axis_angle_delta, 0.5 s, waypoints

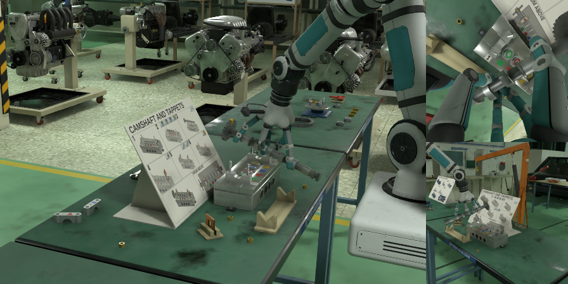R 491 -286 175, 23 -12 -97, -18 -98 8, 18, tips 0 -20 145, 89 -29 145, 6 10 144, -10 16 145, -90 -31 145. Base. Camera 7 1275 674, 37 -88 -29, -92 -39 3

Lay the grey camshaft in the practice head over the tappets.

position: 2.4 -1.3 1.8; rotation: -0.22 0.13 0.97 31.3; gripper: 0.3; thumb: 0.0 2.3 -1.6; index: 0.0 0.0 -0.1; middle: -0.2 -1.6 -0.9; ring: 0.2 -1.8 -0.9; little: 0.0 0.1 0.1
